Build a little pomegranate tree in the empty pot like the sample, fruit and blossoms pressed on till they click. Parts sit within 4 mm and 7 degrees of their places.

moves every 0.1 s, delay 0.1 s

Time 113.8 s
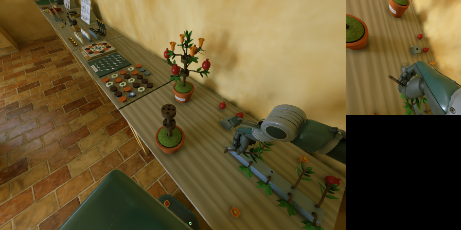C552 R563617299490591461520541589003t515537624i523556625m506555625r490542556l478542550e617551234

R449478502499525500500
R449478502499525500500e478485544
R449478502499525500500
R448479503499524499500
R447479505499522500500
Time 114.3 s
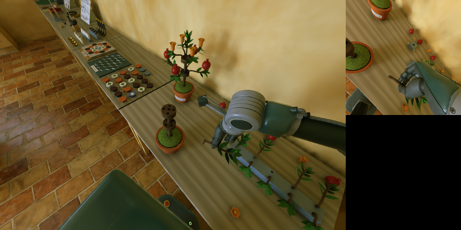C552 R538606301475591468555541573003t515537624i523556625m506555625r490542556l478542550e607544256

R450483510499516500500
R456488517500509500500
R466494521500504500500
R476498520e477496518
R486500514
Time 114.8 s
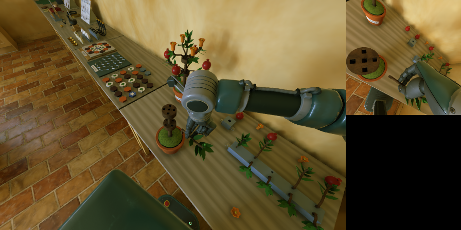C552 R515599307469591474571541557003t515537624i523556625m506555625r490542556l478542550e589540276

hold
R498500501
hold
hold
Rt500513496i499494498m500493496r500501499
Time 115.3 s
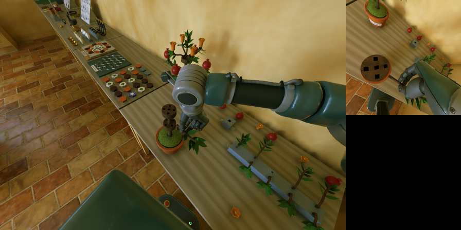C552 R512599311468591474571541557003t515537624i523556625m506555625r490542556l478542550e586539278

hold
R499501499
hold
hold
hold
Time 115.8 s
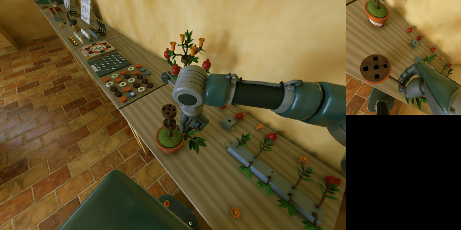C552 R512599311468591474571541557004t515537624i523556625m506555625r490543556l478542550e586539278

R494500505500501500500
R490501510
R488501513499501500500
R489501511499501500500
R491501508
R494501505500501500500
